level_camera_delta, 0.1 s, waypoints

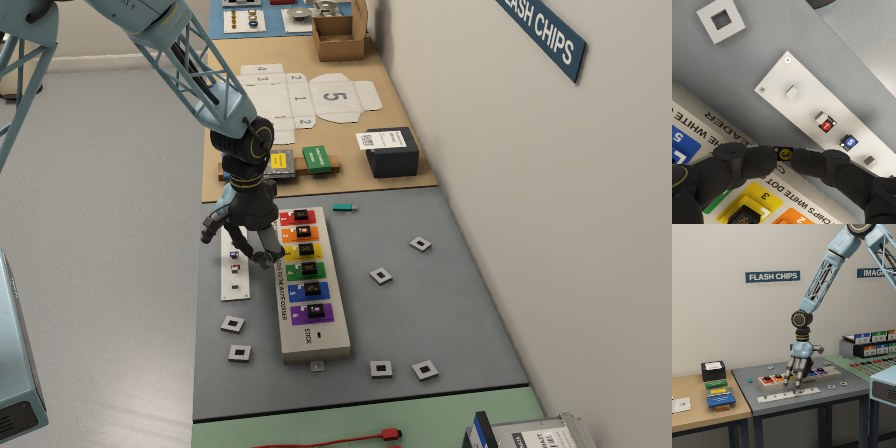R -153 837 945, 0 100 1, -73 -1 69, 11, tips 0 -19 158, 30 111 168, 0 15 160, -30 111 167. Camera 899, 1 62 78, 100 -1 0

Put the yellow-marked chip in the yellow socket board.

R534492515499584499489t500501499i500500500m500496498r500499500
